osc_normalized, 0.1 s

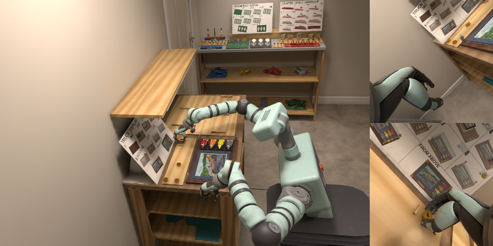R 728 -300 22, 0 0 -100, 100 0 0, 17, tips 12 24 104, 20 54 106, 6 54 105. L 477 223 111, 0 0 -100, -100 1 0, 18, tips 13 -18 104, 13 -60 105, 5 -36 62. Base. Camera 290 1150 1085, 23 -82 -53, -97 -21 -10

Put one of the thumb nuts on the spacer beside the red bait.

[0.001, -0.002, 0.009, 0.000, 0.000, 0.000, 0.94, 0.000, 0.000, 0.000, 0.000, -0.008, -0.002, -0.003, -0.010, -0.002, 0.000, 0.000, 0.000, 0.000, 0.000, 0.000, 0.55, 0.000, 0.000, 0.000, 0.000, 0.000, 0.000, 0.000, 0.000, 0.000, 0.000, 0.000, 0.000]
